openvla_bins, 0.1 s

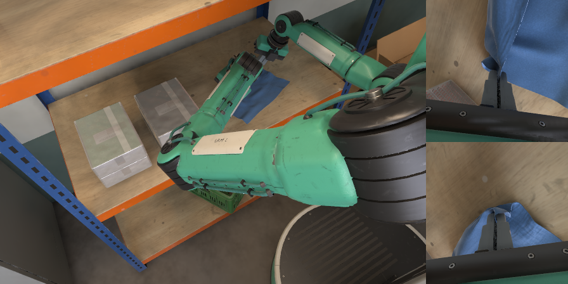R 170 -290 1144, -34 41 84, 94 16 30, 2. L 34 -157 1056, -30 26 92, 70 71 3, 2. Camera 1412, -7 -58 -81

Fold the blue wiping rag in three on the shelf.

130 132 131 128 124 125 1 130 132 131 130 126 129 0
